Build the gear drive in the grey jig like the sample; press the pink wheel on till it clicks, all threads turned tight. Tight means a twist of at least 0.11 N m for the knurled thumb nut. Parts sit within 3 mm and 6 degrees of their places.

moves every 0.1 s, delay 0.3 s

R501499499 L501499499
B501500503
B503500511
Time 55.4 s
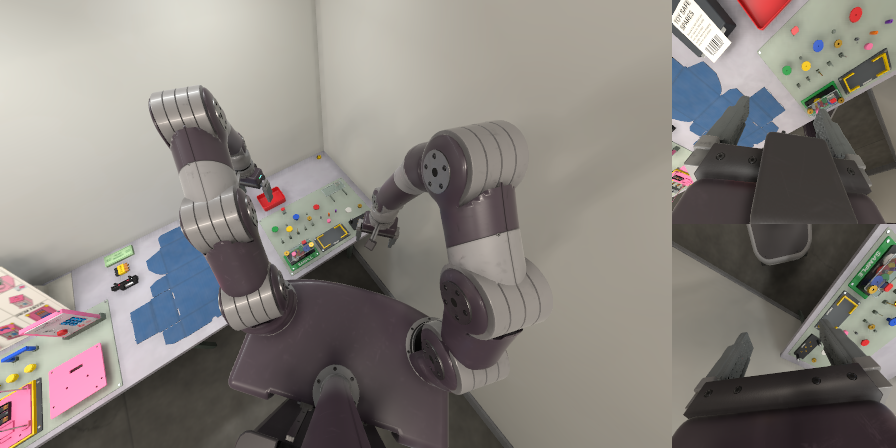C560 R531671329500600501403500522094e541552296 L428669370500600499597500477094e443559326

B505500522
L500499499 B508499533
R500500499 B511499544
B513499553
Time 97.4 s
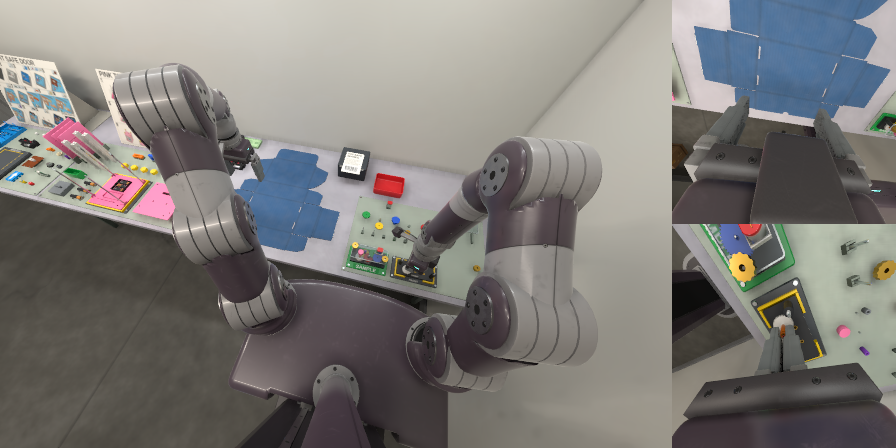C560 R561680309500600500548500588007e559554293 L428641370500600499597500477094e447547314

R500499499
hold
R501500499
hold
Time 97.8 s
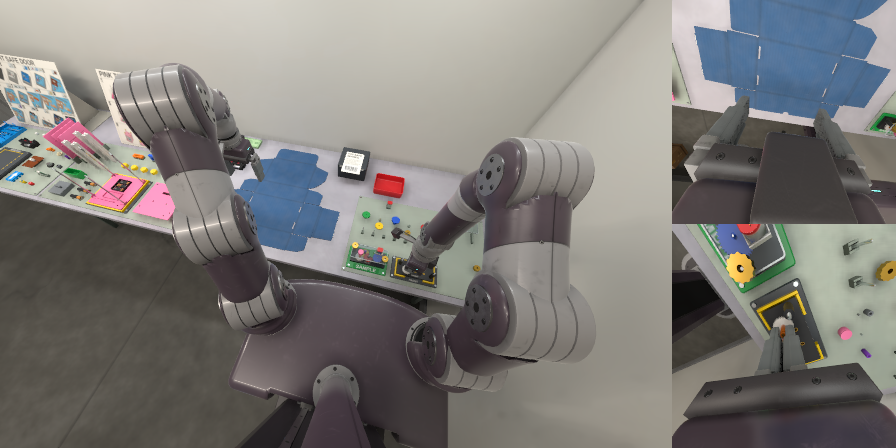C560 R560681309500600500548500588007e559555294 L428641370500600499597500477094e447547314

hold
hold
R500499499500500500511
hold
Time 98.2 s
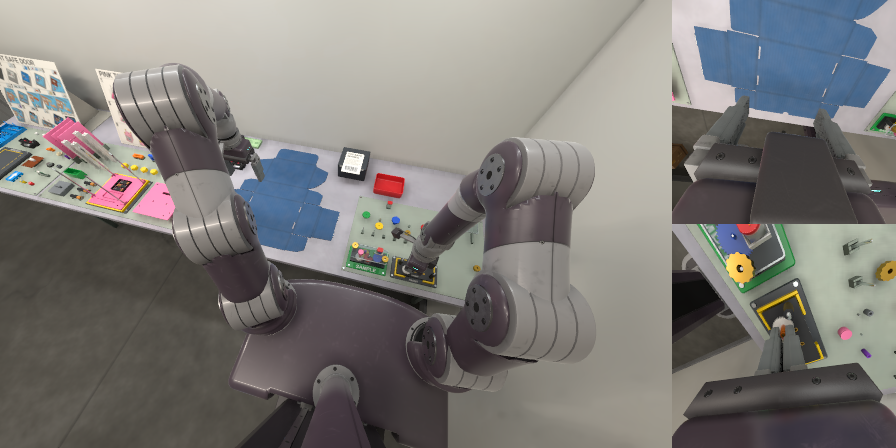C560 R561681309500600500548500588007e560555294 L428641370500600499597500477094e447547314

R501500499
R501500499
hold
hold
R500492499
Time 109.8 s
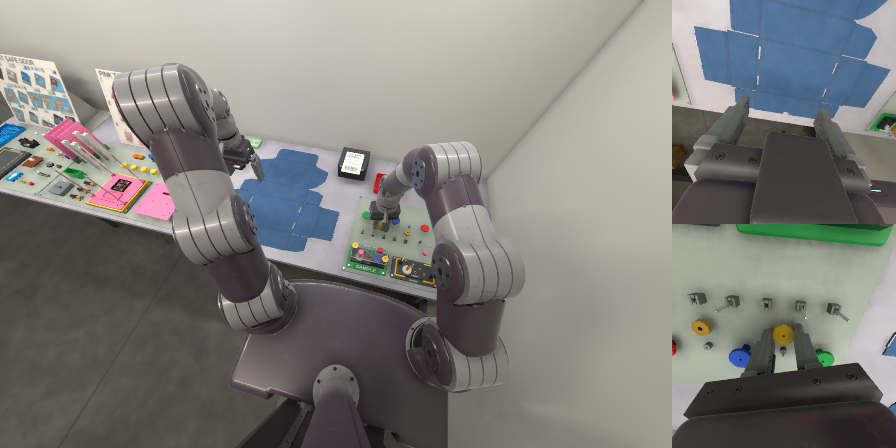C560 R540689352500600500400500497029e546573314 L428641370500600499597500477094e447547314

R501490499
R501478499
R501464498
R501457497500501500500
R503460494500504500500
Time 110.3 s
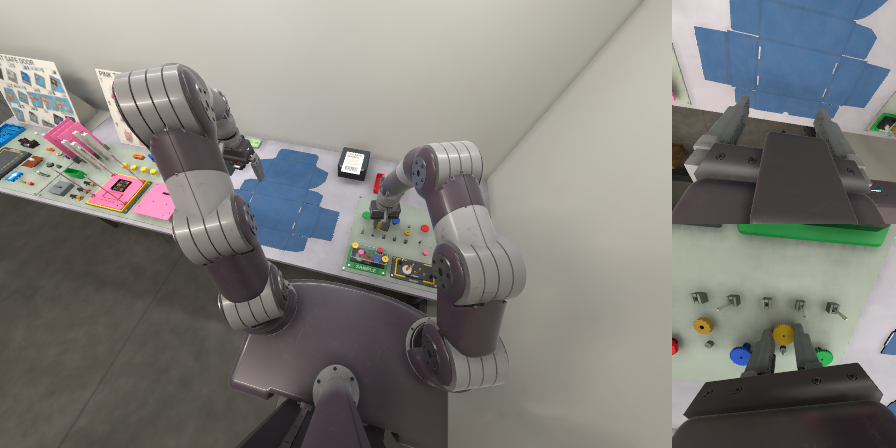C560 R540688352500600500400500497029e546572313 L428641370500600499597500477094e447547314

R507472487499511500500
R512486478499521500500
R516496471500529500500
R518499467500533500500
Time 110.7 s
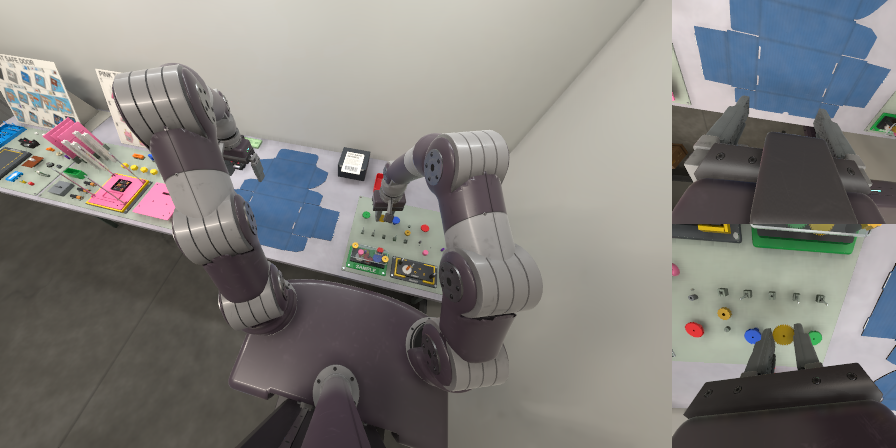C560 R541671351500600501400500501029e548559304 L428641370500600499597499477094e447547314

R520499466499534500500
R519499466499534500500
R519500465499535500500
R519500465500535499500
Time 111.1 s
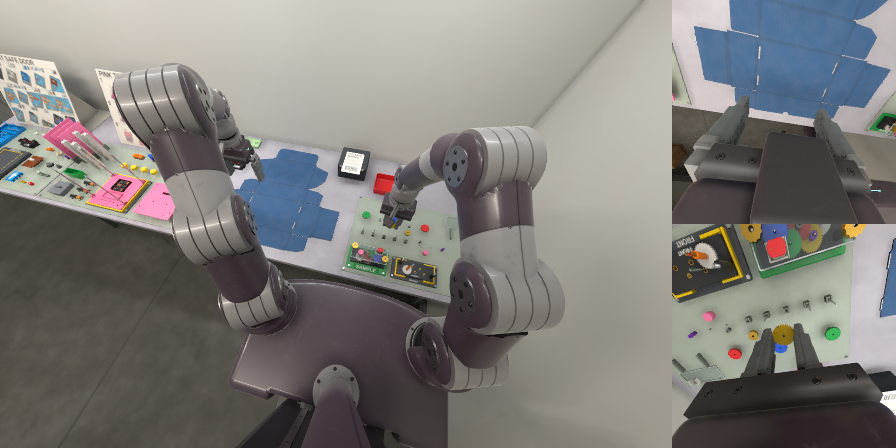C560 R547669340500600501409500542029e552554298 L428641370500600499597499477094e447547314

R519500465500534499500
R519499466500534500500
R518499468499533500500
R517499471499529500500
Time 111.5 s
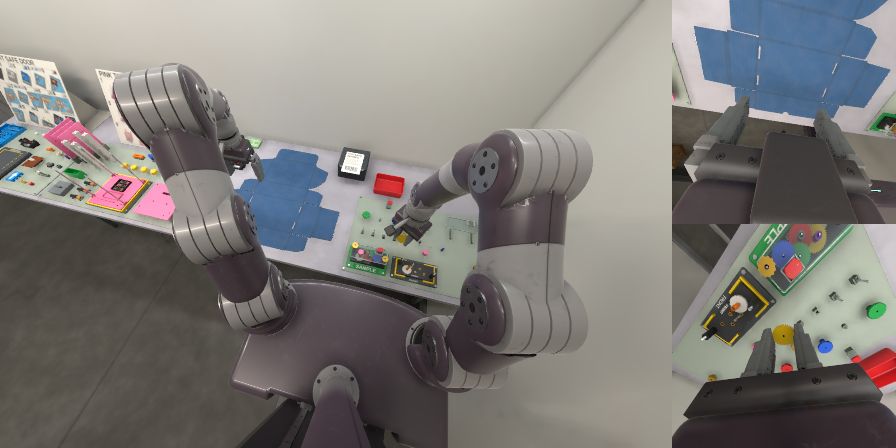C560 R556669326500600500441500580029e556549290 L427641370500600499597499477094e447547314

R512500478499521499500
R507500487500512499500
R503500495
R501499499500501500500
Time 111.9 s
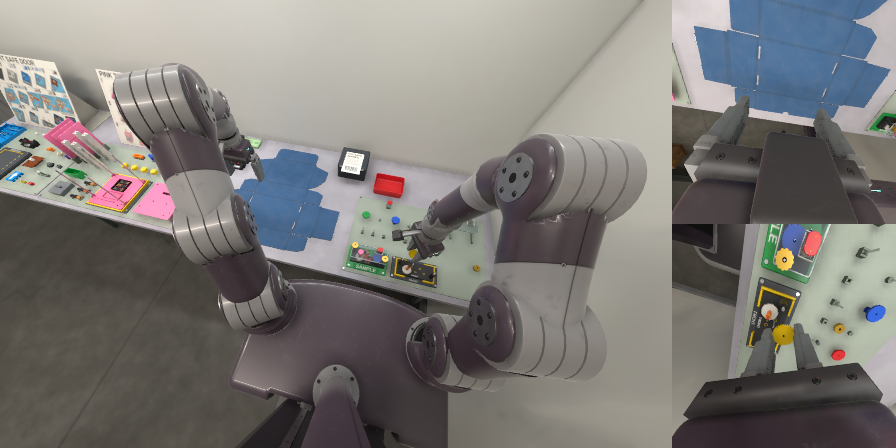C560 R562669315499600500477500597029e559547286 L427641370500600499597499477094e447547314

hold
hold
hold
hold
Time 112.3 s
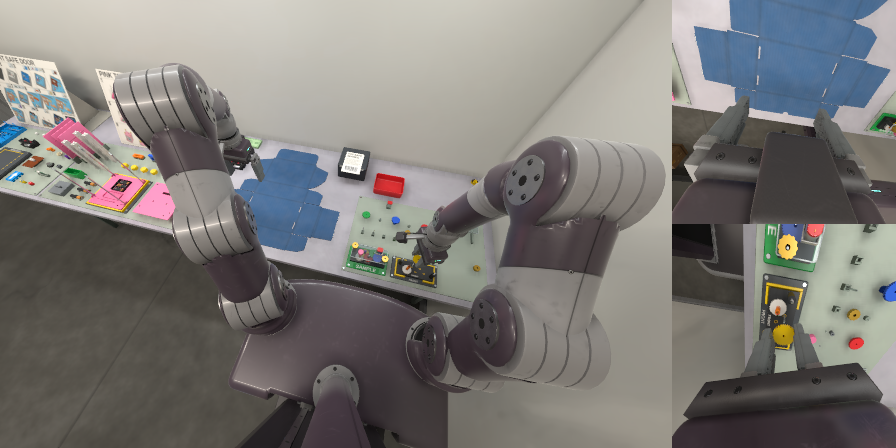C560 R564669312500600500488500599029e560547284 L428641370500600499597500477094e447547314

R501501499
R500503499
R500505499
R500505499
R500505499
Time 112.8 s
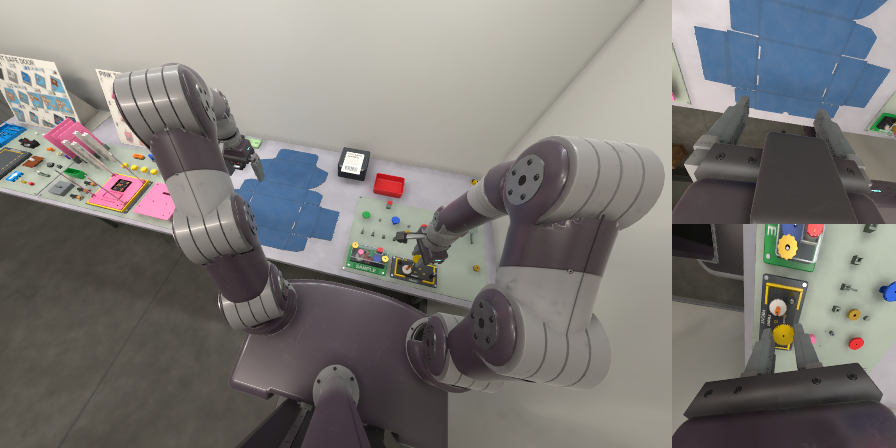C560 R564669312500600500488500599029e560547285 L428641370500600499597500477094e447547314

R500505499
R500505499
R500504499
R500504499
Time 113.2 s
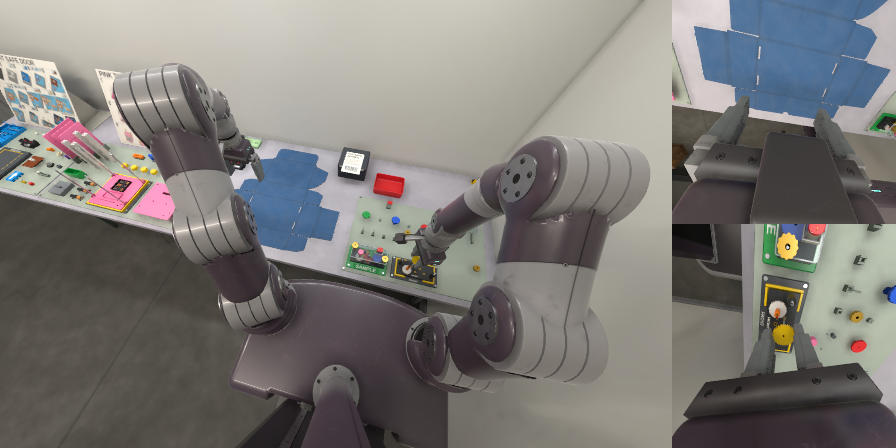C560 R564672312500600500488500599029e561549287 L428641370500600499597500477094e447547314

R501505499
R501505499
R500505499
R500505499
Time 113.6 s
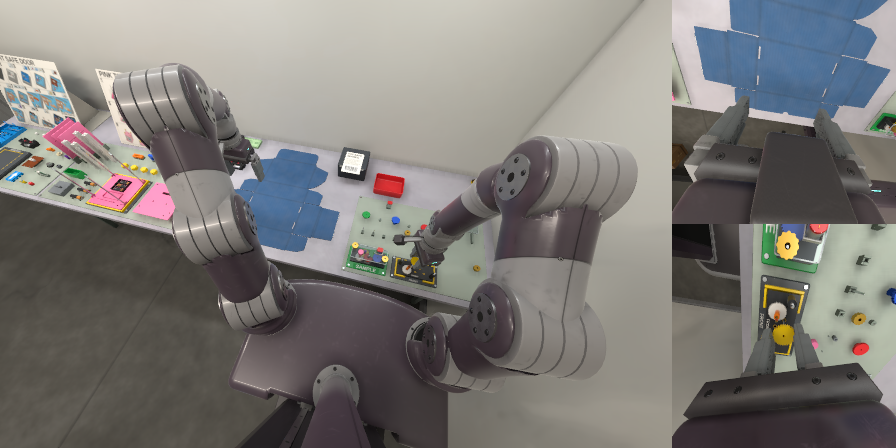C560 R564674312500600500488500599029e561550289 L428641370500600499597500477094e447547314

R500505500
R501504500
R502504500
R502504499
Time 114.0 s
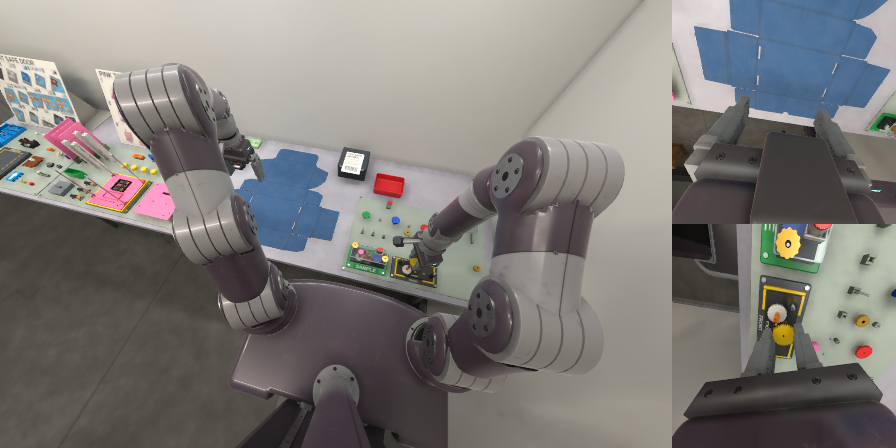C560 R564677312500600500488500599029e561552291 L428641370500600499597500477094e447547314

R501505499
R501505499
R501505499
R500505500
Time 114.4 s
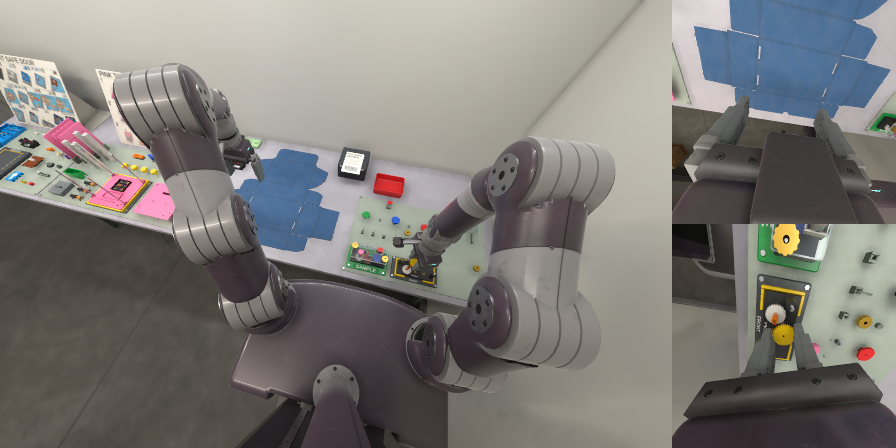C560 R564679312500600500488500599029e562554292 L427641370500600499597500477094e447547314

R500505500
R500505499
R501505499
R501505499
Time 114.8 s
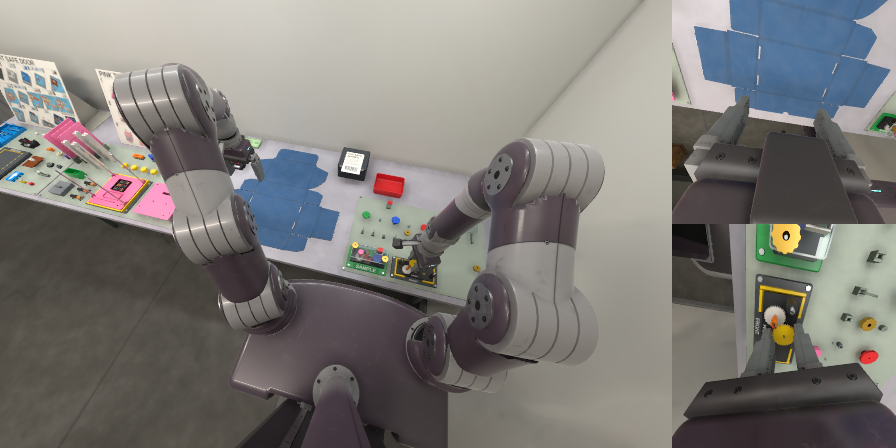C560 R564681312500600500488500599029e562555294 L428641370500600499597500477094e447547314

R501505500
R500505500
R500506499
R500504499
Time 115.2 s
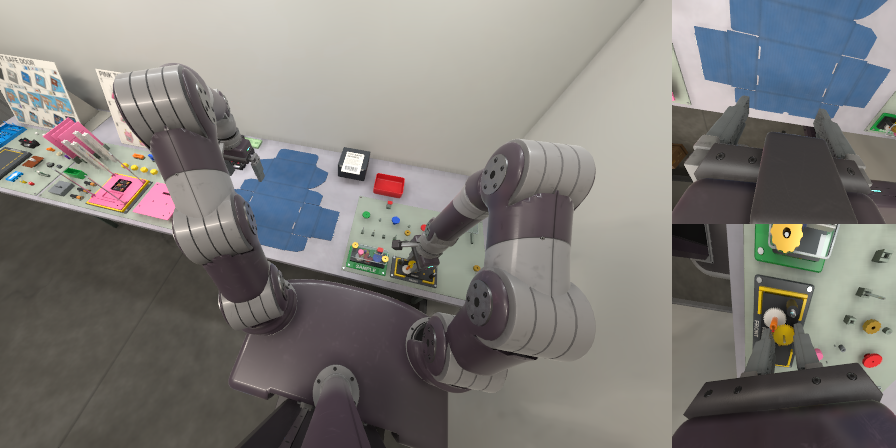C560 R564683312500600500488500599029e562557296 L428641370500600499597500477094e447547314

hold
hold
hold
hold
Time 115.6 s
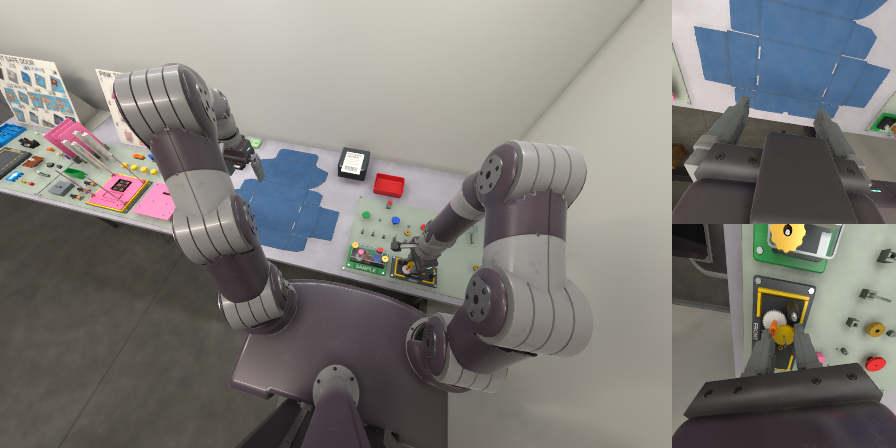C560 R564685312500600500488500599029e562559297 L428641370500600499597500477094e447547314

hold
hold
hold
R501500500500500500510
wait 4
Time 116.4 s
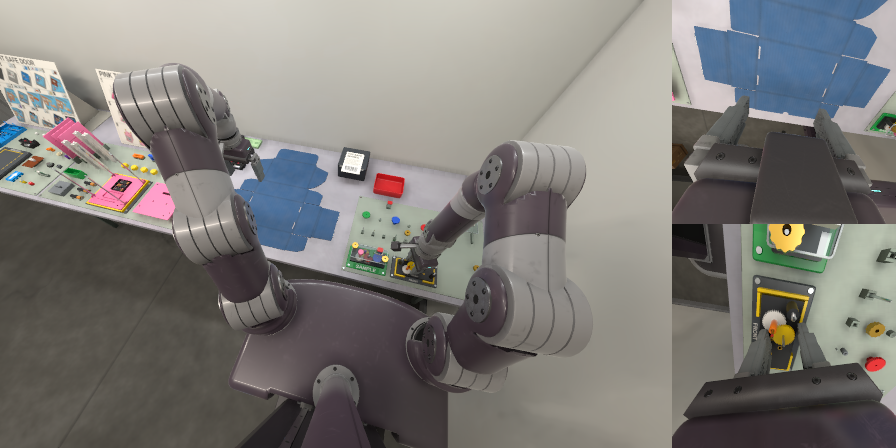C560 R564685312500600500488500599039e562559297 L428641370500600499597500477094e447547314

hold
R500492499
R500484499
R500473498
R501467498
R505474501
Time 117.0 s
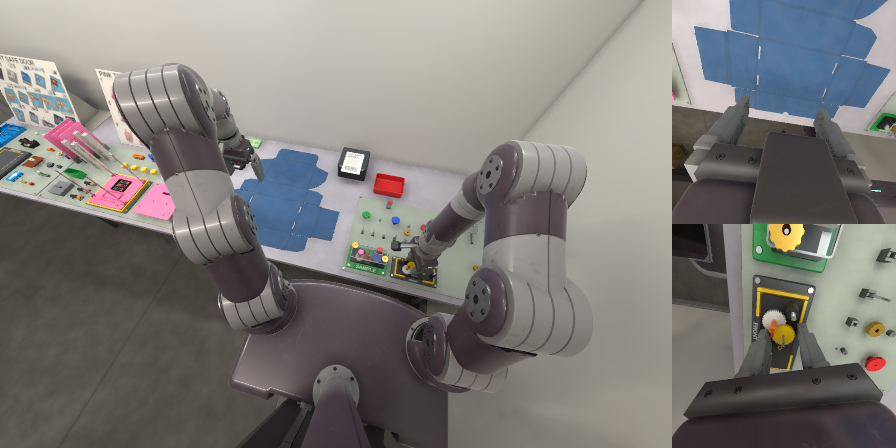C560 R564683312500600500488500599039e562556295 L427641370500600499597500477094e447547314

R511486505
R524495512
R537499519
R547505523
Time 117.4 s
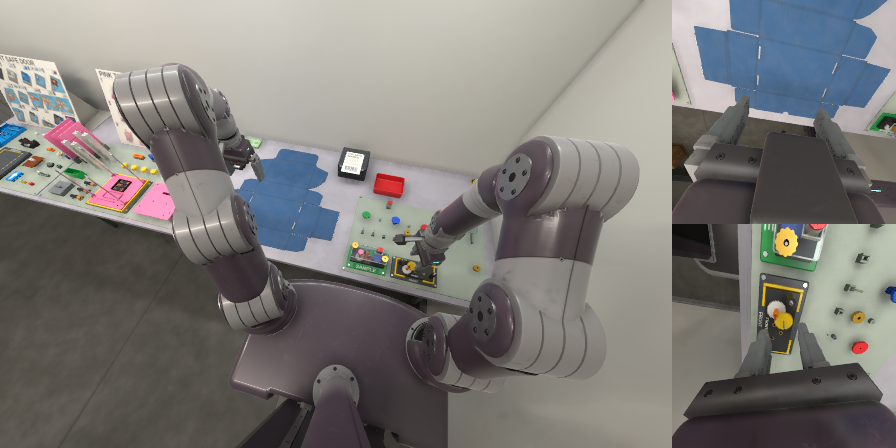C560 R565672313500600500488500599039e562549288 L428641370500600499597499477094e447547315

R550512525
R548522523
R543527521
R530523514501500499500
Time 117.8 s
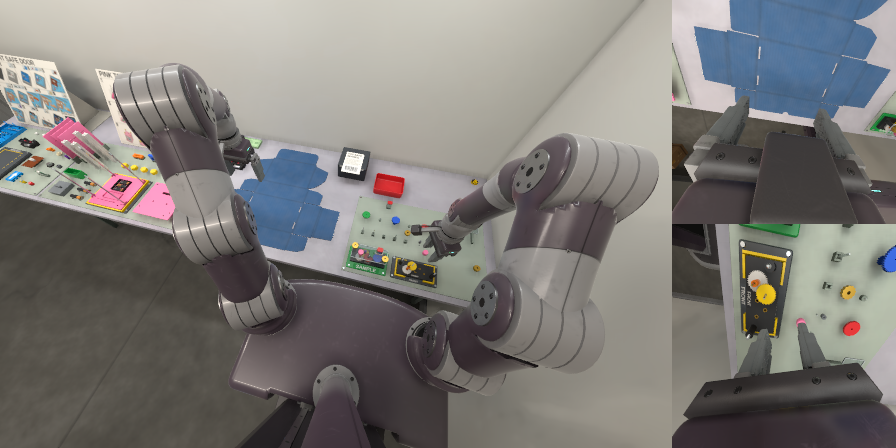C560 R581673321500600499488500599039e572554293 L428641370500600499597500477094e447547314

R516513507
R506505502
hold
hold
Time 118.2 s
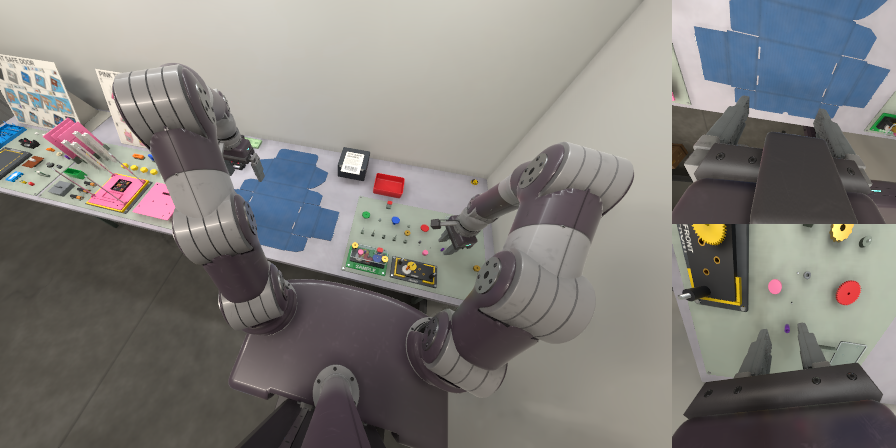C560 R595682329499600499488501599039e581563299 L427641370500600499597500477094e446547314

hold
hold
R501505500500501500481
R501510499
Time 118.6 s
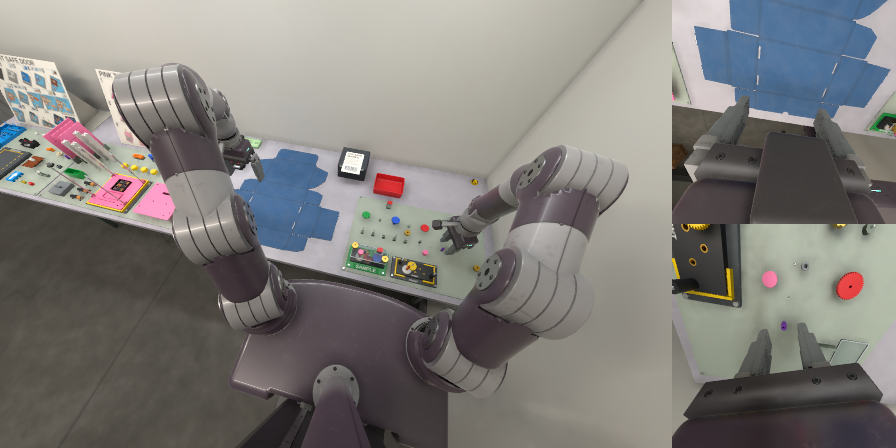C560 R596683330500600500488500599039e581564300 L427641370500600499597500477094e447547314

R501513499
R500512499
hold
R500501499501500500500
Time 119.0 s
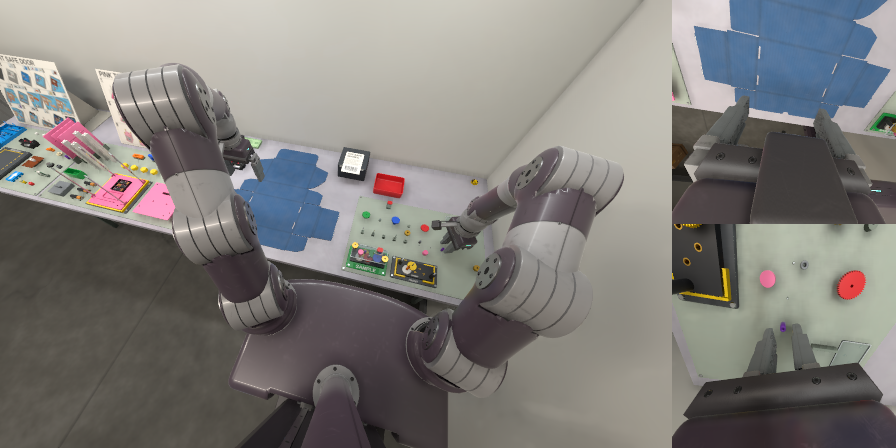C560 R596685330500600500489500599020e582565301 L427641370500600499597500477094e447547314

hold
hold
hold
R500500500500500500480
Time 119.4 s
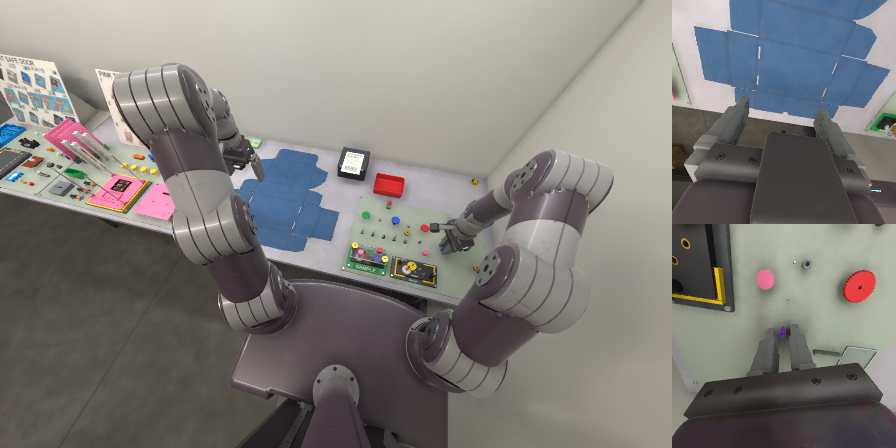C560 R596689330500600500489500599020e583568302 L427641370500600499597500477094e447547314

hold
hold
hold
R500498499
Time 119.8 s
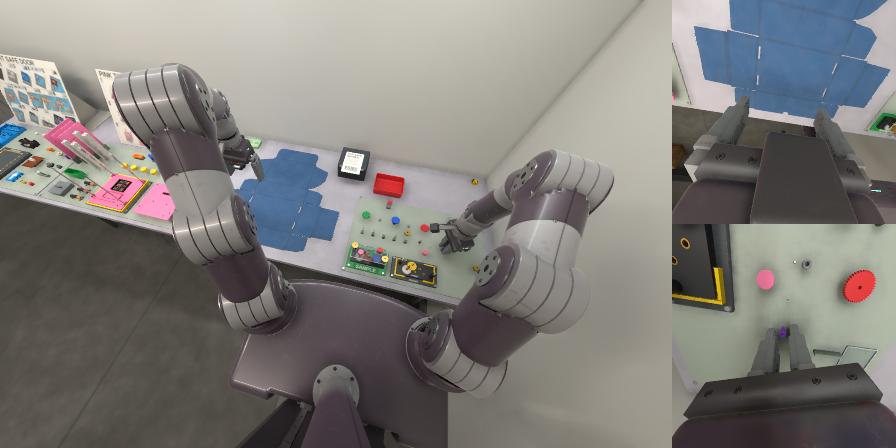C560 R596689330500600500489500599007e583568302 L427641370500600499597500477094e447547314

R500492499
R500484499
R496471497
R490462493
R476466485
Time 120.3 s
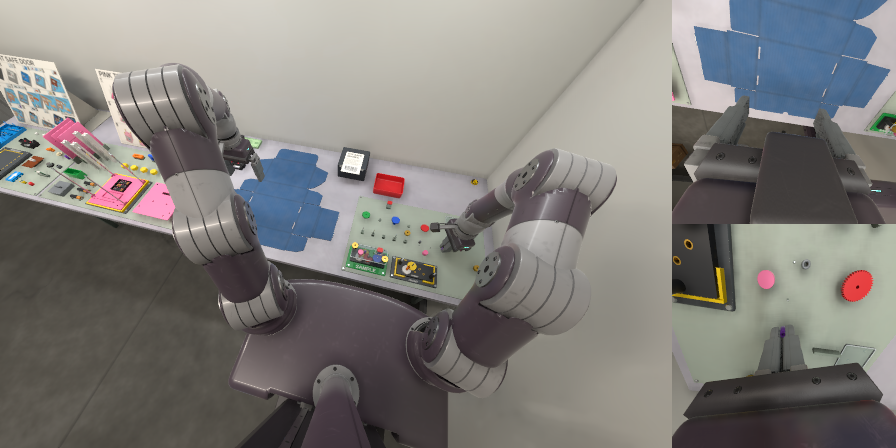C560 R596686330500600500489500599007e582566300 L427641370500600499597500477094e447547314

R462477479499499501500
R454489474
R451496473
R453499474
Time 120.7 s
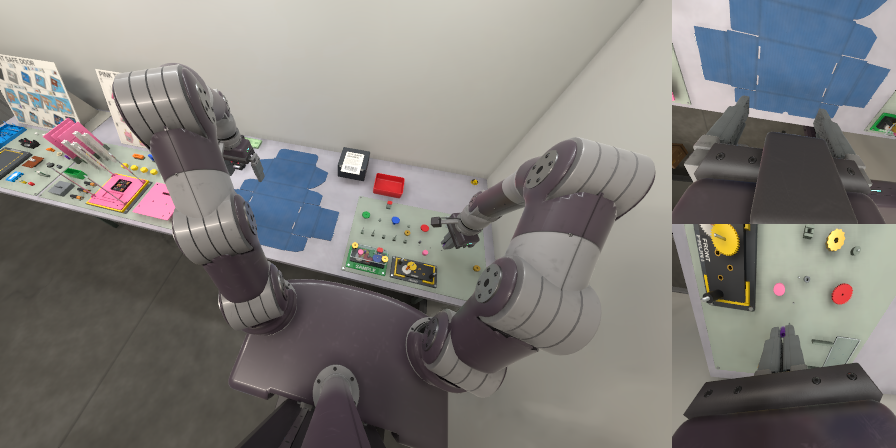C560 R587673325501600501488499599007e574554293 L427641370500600499597500477094e447547314

R459500477
R472500483
R486500490
R495500496
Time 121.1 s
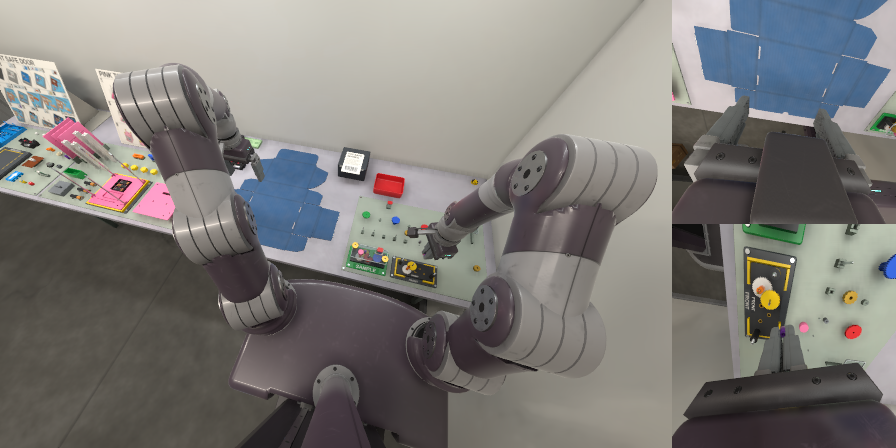C560 R569672315500600500488500599007e563549288 L428641370500600499597500477094e447547314

hold
hold
hold
hold
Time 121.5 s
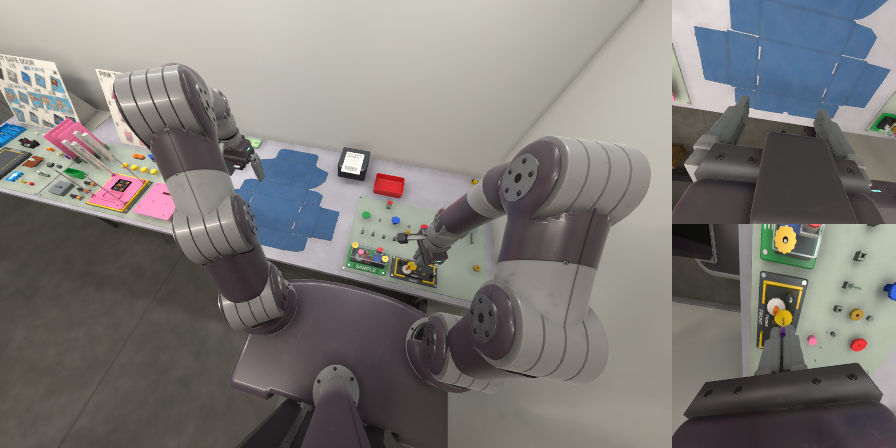C560 R565672313499600500488500599007e561549287 L428641370500600499597500477094e447547314

R501501499
R501503499
R501505499
R500505499
R500505499
R500505499
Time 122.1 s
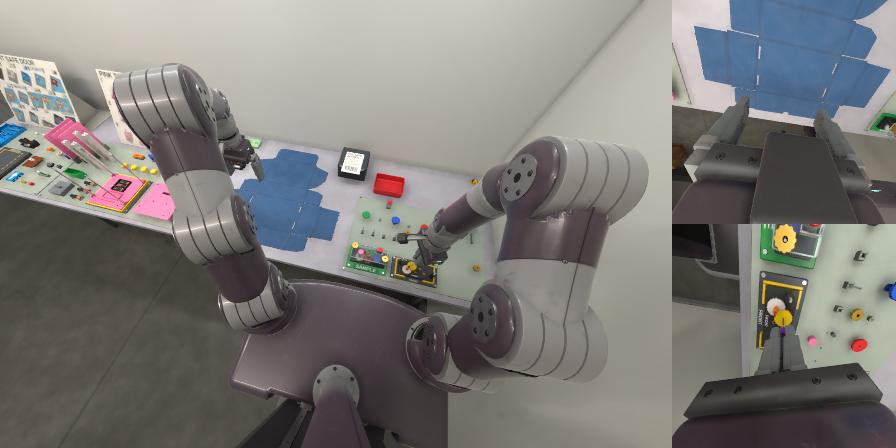C560 R565673313499600500488500599007e562550288 L428641370500600499597500477094e447547314

R501505499
R501505499
R500505498
R500505498
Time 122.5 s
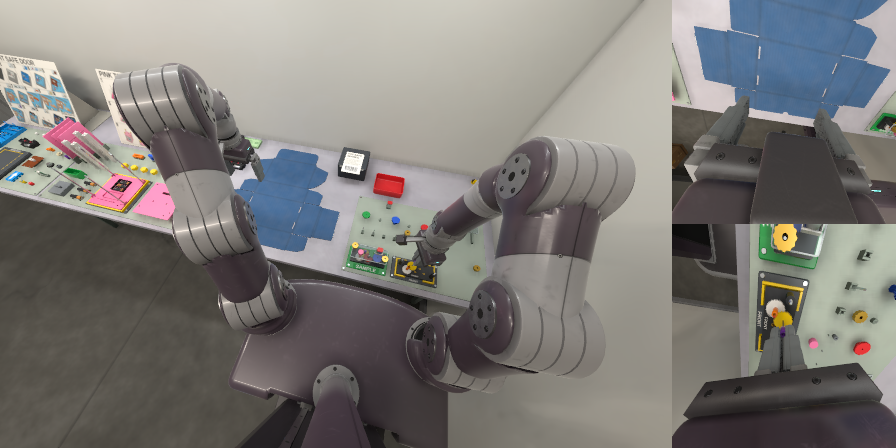C560 R565675313499600500488500599007e562551289 L428641370500600499597500477094e447547314

R500505499
R500505499
R499505499
R500505499
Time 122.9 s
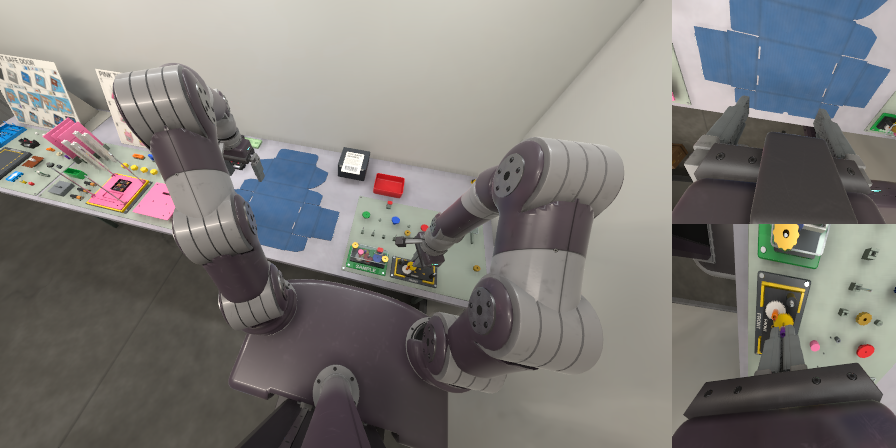C560 R565678312499600500488500599007e563553292 L428641370500600499597500477094e447547314

R500505499
R500505499
R500504498
hold
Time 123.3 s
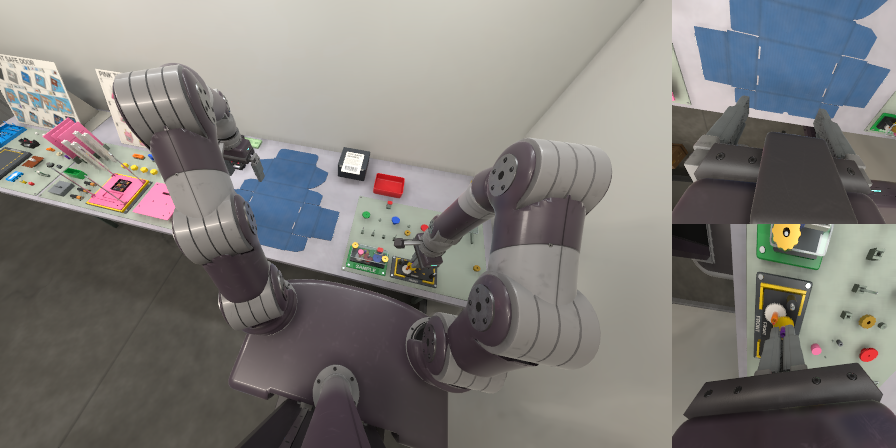C560 R565680312499600500488500599007e563555293 L428641370500600499597500477094e447547314

hold
hold
R501500499500500500511
hold
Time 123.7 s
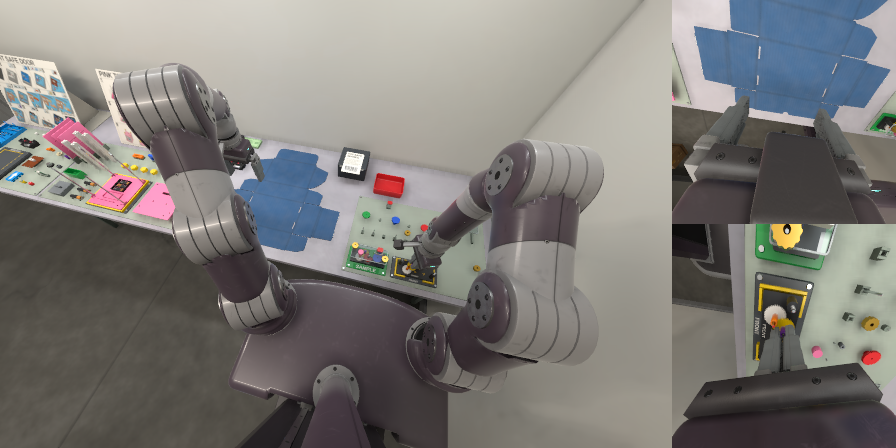C560 R565681312499600500488500599007e563556294 L428641370500600499597500477094e447547314

hold
hold
hold
hold
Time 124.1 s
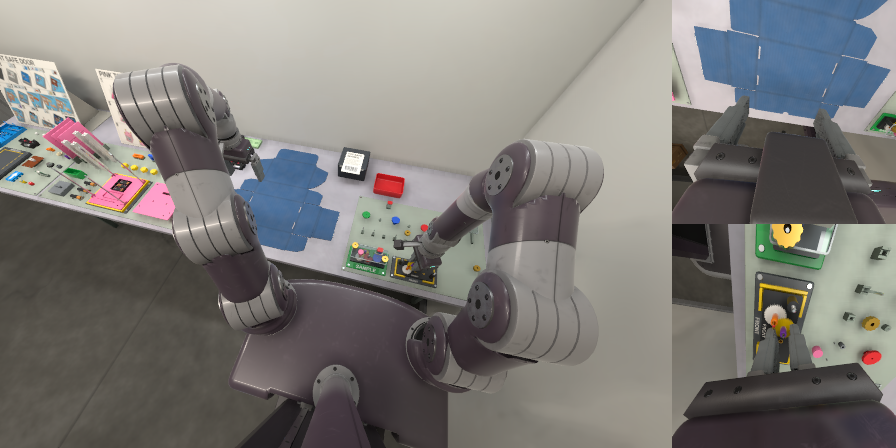C560 R565682312499600500488500599018e563556294 L427641370500600499597500477094e447547314

R500492499
R500485499
R500481499
R500481500
R499487503500503500500
R497495508500507500500
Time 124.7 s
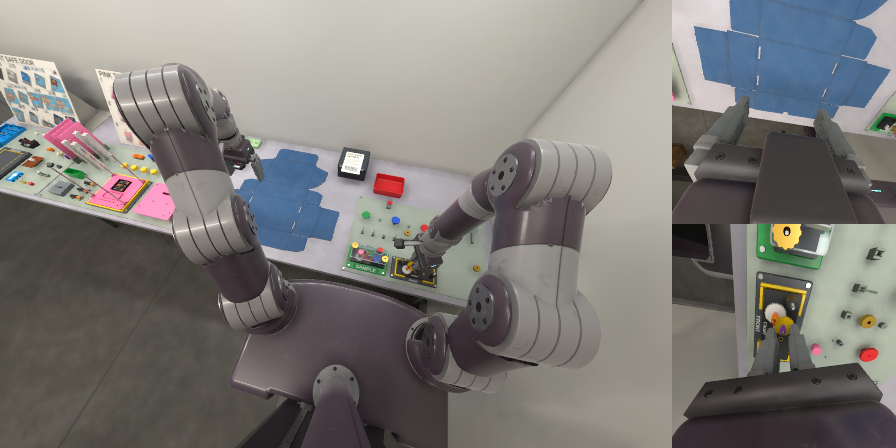C560 R565678312499600500488500599018e562552291 L427641370500600499597500477094e447547314

R492499521500516500500
R487500533500525500500
R484500541500531499500
R483500543500533499500
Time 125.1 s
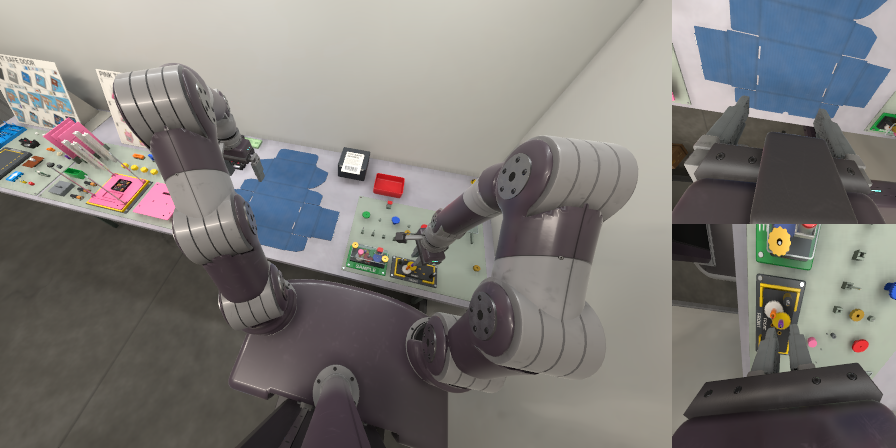C560 R564674314500600500493500600018e561550289 L428641370500600499597500477094e447547315

R484502539500530500500
R487506531501525500500
R493507519501516500500
R498506508
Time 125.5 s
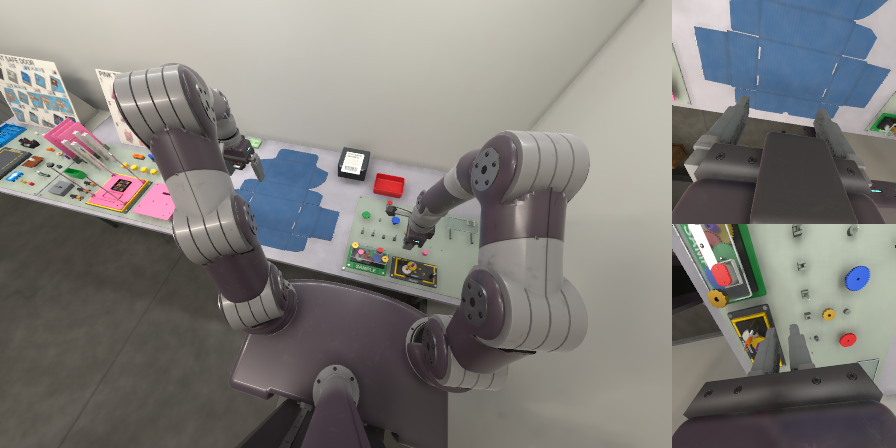C560 R557674331501600499538500593018e556556299 L428641370500600499597500477094e447547314

R500503501501502501500
R500501499
hold
hold
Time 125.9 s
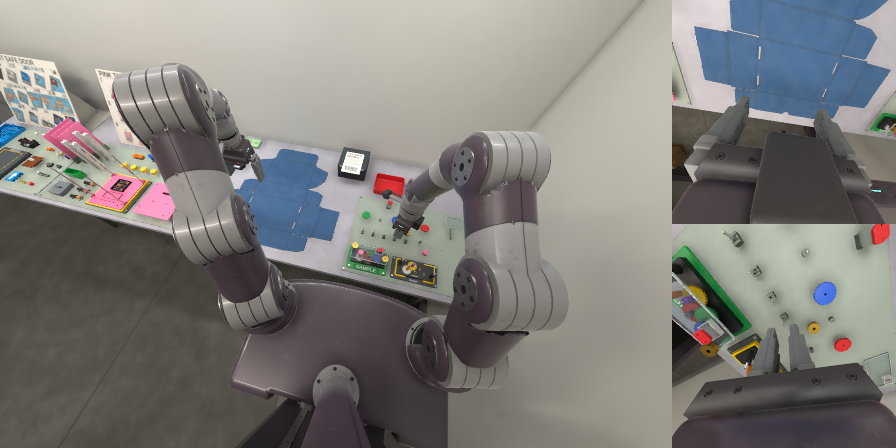C560 R554677338500600500555500584018e555559302 L428641370500600499597500477094e447547314

hold
R501505499500499500496
R502511499
R502515499
R501514499
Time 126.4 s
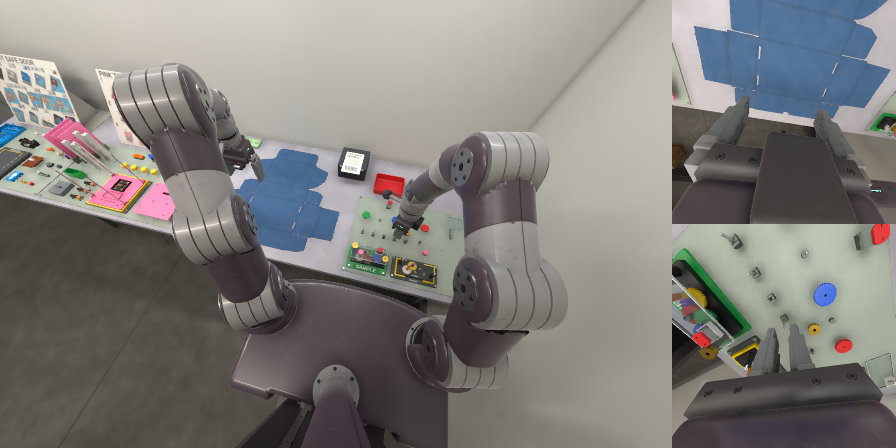C560 R554677339500600500555500583018e555559303 L428641370500600499597500477094e447547314

R500508499
R500502499
hold
hold
